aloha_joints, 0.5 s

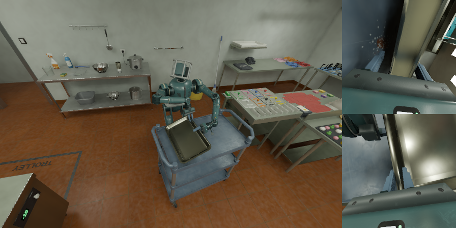R joints 111 30 -103 121 -106 73 97, 443 -48 950, 49 11 -86, 1 -99 -12, 20. L joints 94 10 -122 51 14 51 -11, 597 -80 924, -1 -94 -35, 1 -35 94, 77. Torso joints 311. Base. Camera 1323 -616 1882, -71 28 -64, 34 94 3
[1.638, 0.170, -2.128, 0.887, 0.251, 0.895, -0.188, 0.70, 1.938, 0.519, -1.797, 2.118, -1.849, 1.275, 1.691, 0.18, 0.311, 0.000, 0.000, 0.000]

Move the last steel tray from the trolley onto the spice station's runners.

[1.620, 0.135, -2.120, 0.857, 0.248, 0.880, -0.184, 0.33, 1.930, 0.539, -1.793, 2.126, -1.859, 1.251, 1.690, 0.00, 0.311, 0.000, 0.000, 0.000]
